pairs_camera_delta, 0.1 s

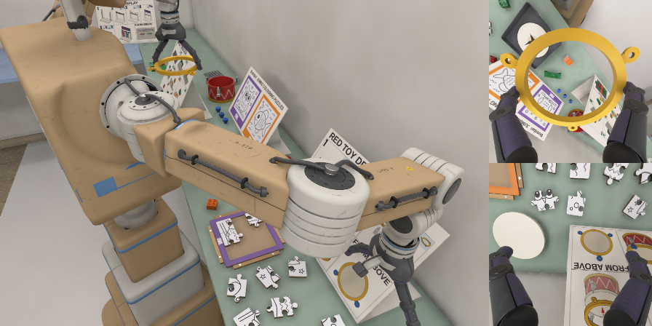R 272 262 646, 2 78 63, -39 -57 72, 126, tips 0 -94 133, 0 93 134. L -236 -343 1101, 2 78 63, -95 -18 25, 126, tips 0 86 138, 0 -85 139. Base. Camera 765, -2 -78 -63

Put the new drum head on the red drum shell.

R: position x=-1 y=-3 z=+1 rotation rx=-0.2 ry=+0.0 rz=-0.1 index index_x=+0 index_y=+2 index_z=-1 | L: position x=-2 y=-1 z=+3 rotation rx=-0.1 ry=+0.0 rz=+0.0 thumb thumb_x=+0 thumb_y=-11 thumb_z=+5 index index_x=+0 index_y=+20 index_z=+8 | base forward=-8 left=-40 turn_left=+0.7
